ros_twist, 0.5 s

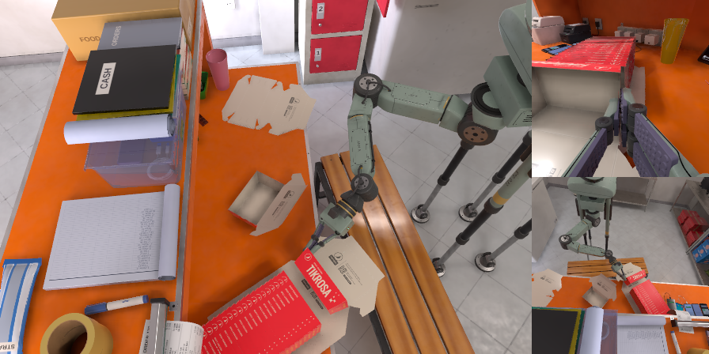R 784 335 117, 71 62 -33, 65 -76 -4, 0. Camera 862 752 1230, 3 -52 -85, -100 5 -6

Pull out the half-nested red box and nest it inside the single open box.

twist: {linear: {x: 0.004, y: -0.067, z: 0.153}, angular: {x: -0.24, y: 0.54, z: -0.37}}
gripper: {position: 0.000}
